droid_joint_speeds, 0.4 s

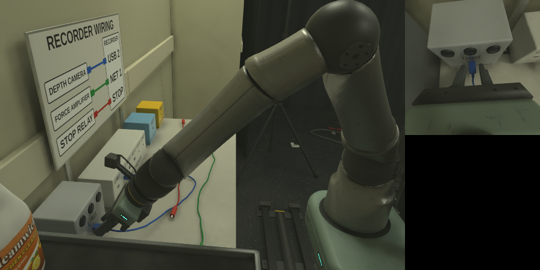R joints -50 36 -39 115 138 7 -112, 630 148 61, 68 0 -73, 0 -100 1, 31. Torso joints 436. Base. Camera 367 643 537, 9 -90 -44, -99 -10 2

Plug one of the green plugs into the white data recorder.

[-0.03, -0.03, -0.02, 0.02, 0.00, -0.01, 0.00, 0.72, 0.000, 0.000, 0.000, 0.000]
